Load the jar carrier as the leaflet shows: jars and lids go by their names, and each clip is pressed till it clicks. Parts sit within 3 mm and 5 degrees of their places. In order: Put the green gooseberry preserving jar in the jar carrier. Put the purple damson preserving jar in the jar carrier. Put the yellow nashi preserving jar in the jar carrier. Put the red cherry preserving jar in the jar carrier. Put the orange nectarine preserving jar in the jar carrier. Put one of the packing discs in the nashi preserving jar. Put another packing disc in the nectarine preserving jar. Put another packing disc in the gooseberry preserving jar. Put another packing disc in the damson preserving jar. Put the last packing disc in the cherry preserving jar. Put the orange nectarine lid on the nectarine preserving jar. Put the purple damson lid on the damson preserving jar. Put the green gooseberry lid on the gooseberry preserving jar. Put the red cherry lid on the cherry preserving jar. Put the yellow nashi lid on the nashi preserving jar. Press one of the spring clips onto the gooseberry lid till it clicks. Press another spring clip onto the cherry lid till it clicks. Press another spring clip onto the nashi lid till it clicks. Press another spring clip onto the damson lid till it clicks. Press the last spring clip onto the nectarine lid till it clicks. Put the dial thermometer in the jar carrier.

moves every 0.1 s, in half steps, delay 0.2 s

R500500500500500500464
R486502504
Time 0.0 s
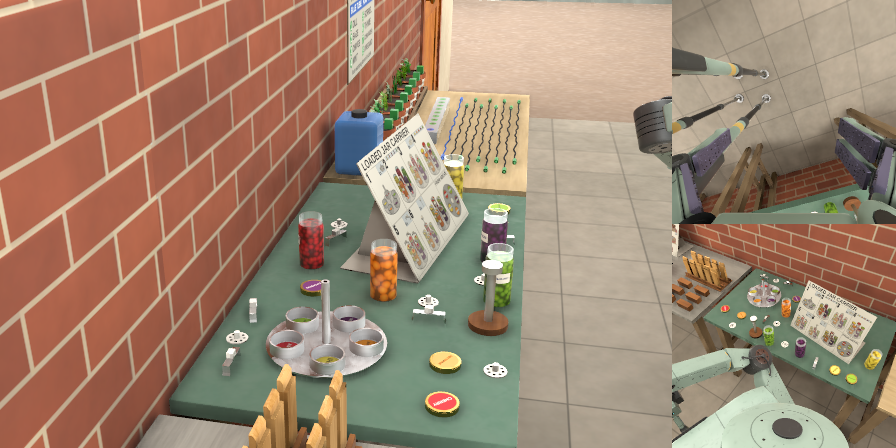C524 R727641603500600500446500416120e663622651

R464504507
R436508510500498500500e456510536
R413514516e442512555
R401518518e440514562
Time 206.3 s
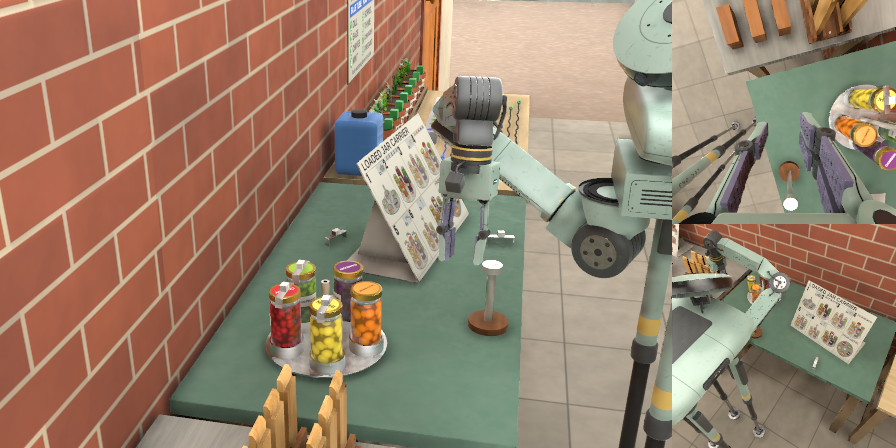C524 R550641550494599486411501545040e560616643

B503467500
B504466501
B504464501
B504462500
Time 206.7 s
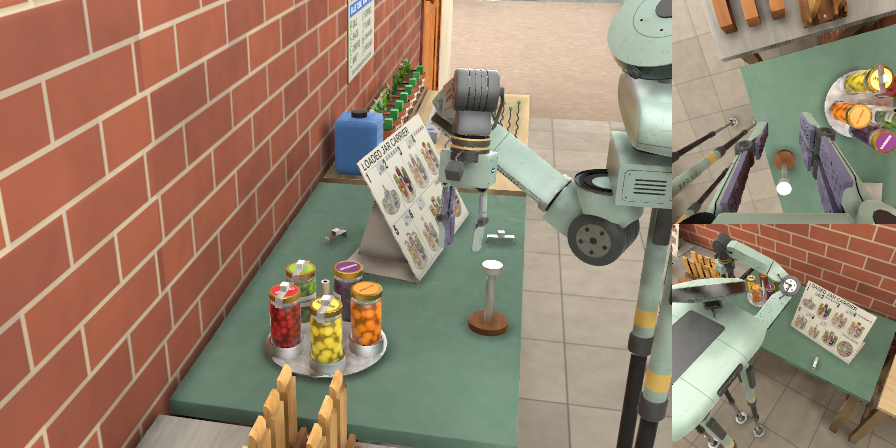C524 R551641562494599486411501545040e561616653

B504461500
B504460500
B504460500
B504459500
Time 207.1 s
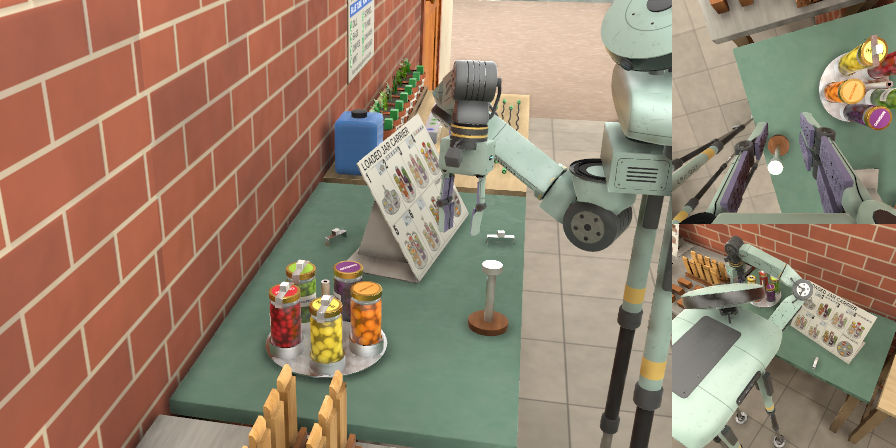C524 R553641580494599486411501545040e563616674

B505457500
B505455500
B505454500
B505454500
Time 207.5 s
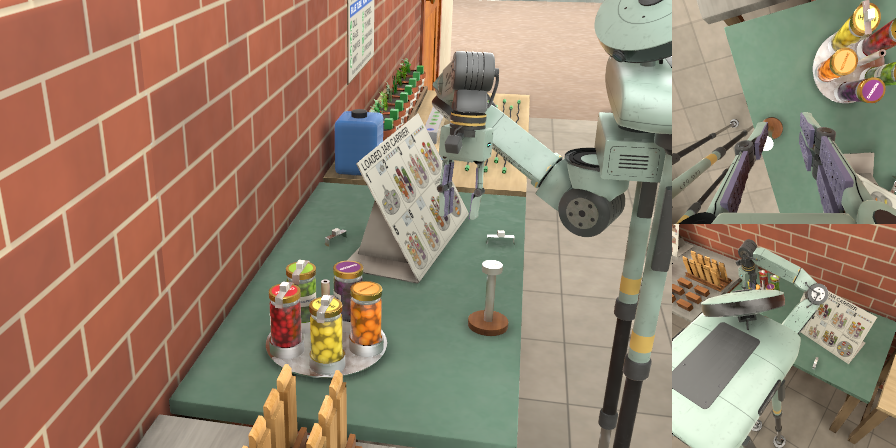C524 R555641595494599486411501545040e565616687

B504455500
B504454501
B505453501
B505453500
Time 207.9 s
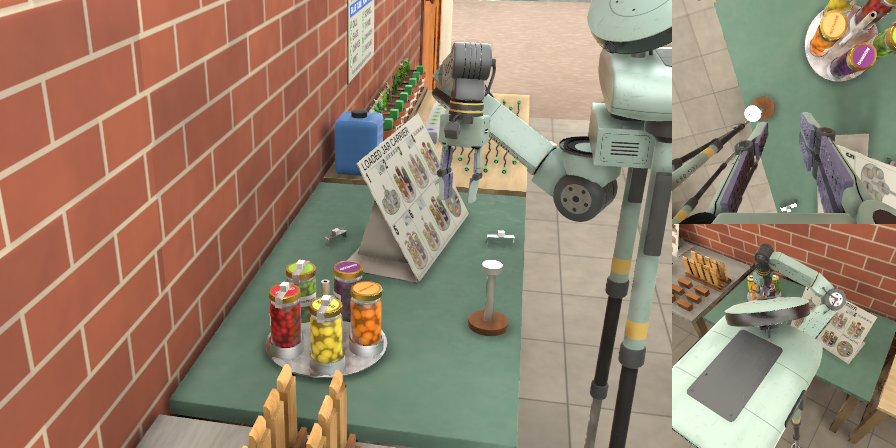C524 R557641615494599486411501545040e567616707

B505453500
B505453500
B505454500
B505454500
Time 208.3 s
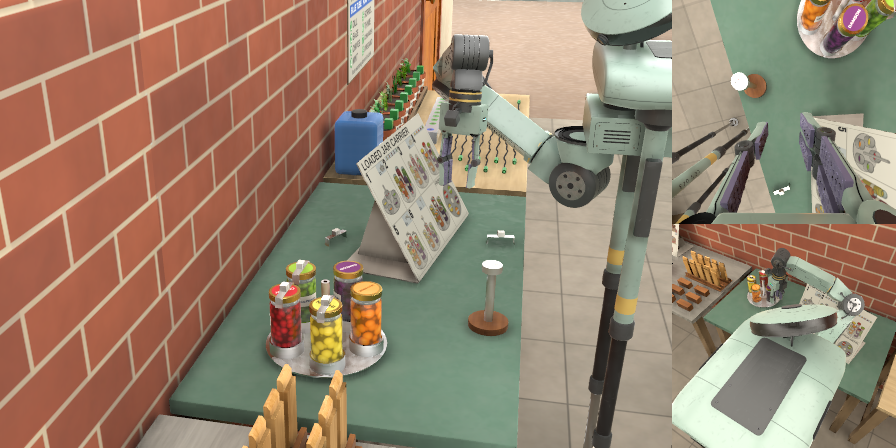C524 R559641635495599486411501545040e569616727

B505455500
B505454500
B504455500
B504458500
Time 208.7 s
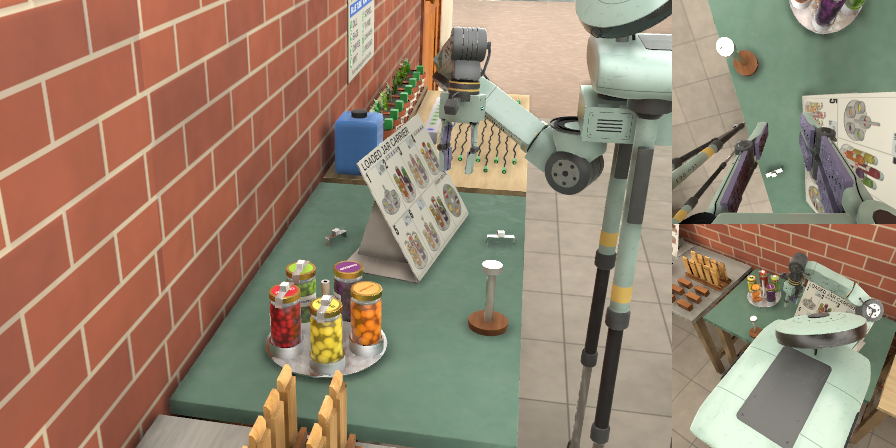C524 R561641655494599486411501545040e571616746

B504459501
B505459501
B504460500
B504461500
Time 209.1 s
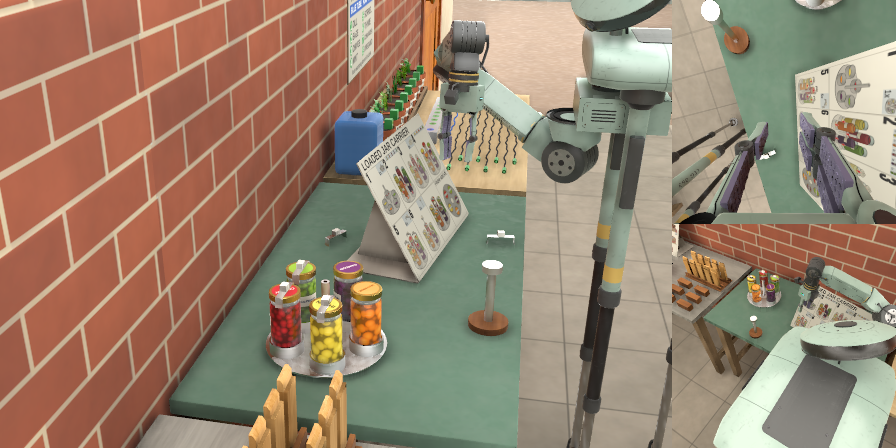C524 R563641673494599486411501545040e573616765

B504464500
B504466500
B503467500
B503468500
